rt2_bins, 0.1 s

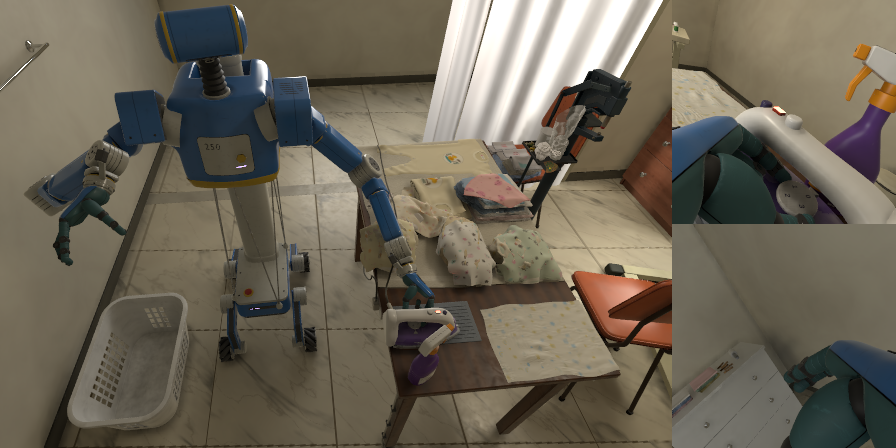R 546 -230 1214, 80 47 -37, 47 -88 -10, 96, tips 15 -12 123, 21 106 124, 4 106 125. L 606 522 834, 78 -40 -48, -46 -89 -1, 20, tips 16 -23 124, 15 -71 125, 6 -45 63. Base. Camera 1131 221 1837, -68 9 -73, 12 99 0

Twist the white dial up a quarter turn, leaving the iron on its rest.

0 128 128 128 128 128 128 0 128 128 128 128 128 128 128 128 128 129 128 128 128 128 128 239 128 134 129 127 122 129 128 128 128 128 128 128
